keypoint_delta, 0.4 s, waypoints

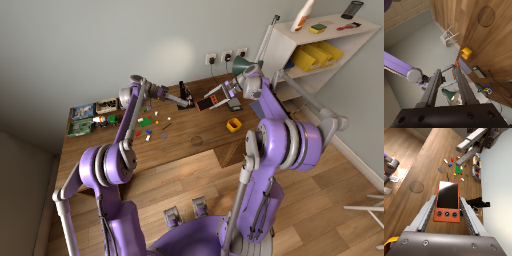R 92 536 519, -73 69 2, -39 -43 81, 59. L -35 507 476, 92 35 -18, -22 84 50, 36. Camera 762, 0 83 55, 100 0 0

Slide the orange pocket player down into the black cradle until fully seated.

R500486491492490497484481462 L508501499499502501499504499
